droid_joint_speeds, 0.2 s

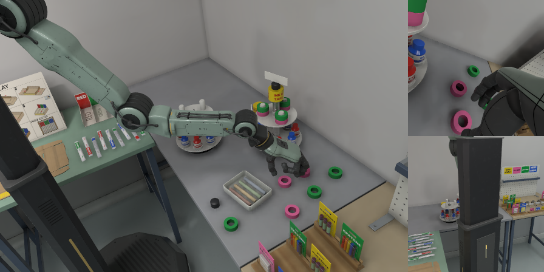R joints 50 29 57 2 -49 -3, 541 -513 65, 0 0 -100, 68 -74 0, 56, tips 20 19 148, 31 94 150, 8 93 150, -13 48 79. Torso joints 797. Base. Camera -124 -989 893, 46 63 -62, 73 -67 -14

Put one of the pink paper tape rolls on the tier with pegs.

[-0.01, 0.01, -0.15, 0.00, 0.15, 0.00, 0.51, 0.000, 0.000, 0.000, 0.000, 0.000, 0.000, 0.000, 0.000, 0.000, 0.000, 0.000, 0.000, 0.000, 0.000, 0.000, 0.00]
